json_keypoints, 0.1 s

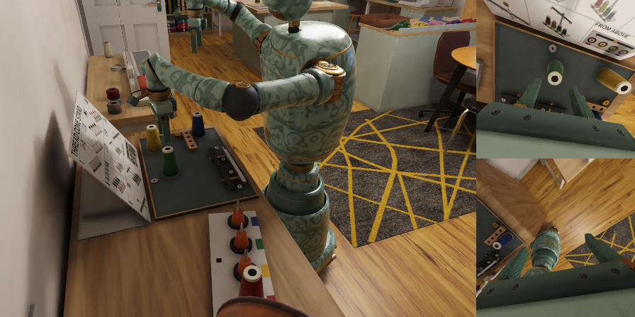R 360 -385 295, 0 0 -100, -34 -94 0, 110. L 558 135 163, 0 1 -100, 16 -99 -1, 55. Base. Camera 581 1083 666, -23 -81 -54, -96 26 1
{"right": {"points": [360.1, -384.3, 414.9, 382.2, -323.6, 294.7, 337.5, -445.7, 295.1]}, "left": {"points": [558.5, 133.8, 282.6, 564.5, 98.0, 162.2, 552.3, 172.1, 163.0]}, "base": [0.0, 0.0, 0.000]}

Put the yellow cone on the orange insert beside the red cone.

{"right": {"points": [359.9, -384.4, 414.9, 382.1, -323.5, 294.8, 337.4, -445.6, 295.1]}, "left": {"points": [569.9, 82.2, 280.1, 576.5, 46.0, 159.8, 564.6, 120.1, 160.3]}, "base": [0.0, -0.1, 0.000]}
